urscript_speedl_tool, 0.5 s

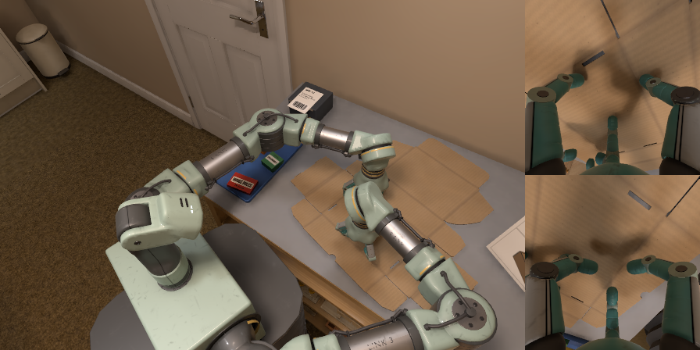R 149 941 469, 8 99 12, -79 14 -60, 45, tips 0 -31 132, 26 15 133, -26 15 132. L 181 960 601, -1 100 -1, 80 1 60, 89, tips 0 52 146, 46 -27 147, -46 -26 147. Base. Camera 978, -11 79 60, 99 14 0

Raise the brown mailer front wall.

speedl(in_tool([-0.120, 0.156, 0.016, -0.04, 0.10, 0.29]), a=5) # right
rq_move(174) # right
set_thumb([0.000, 0.000, 0.000]) # right
set_index([0.000, 0.000, 0.000]) # right
set_middle([0.000, 0.000, 0.000]) # right
speedl(in_tool([0.001, -0.001, 0.009, 0.02, -0.02, -0.02]), a=5) # left
rq_move(86) # left
set_thumb([0.000, 0.003, 0.002]) # left
set_index([0.000, 0.002, 0.000]) # left
set_middle([0.000, 0.000, 0.000]) # left
set_base([0.000, 0.000, 0.000])
